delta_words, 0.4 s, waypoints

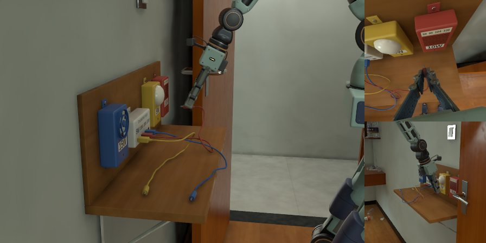R 25 250 1233, -43 90 2, 4 0 100, 10. Camera 368, 0 25 97, 100 0 0

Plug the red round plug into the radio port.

R left 30 down 23 away 37 cw 7 close 10
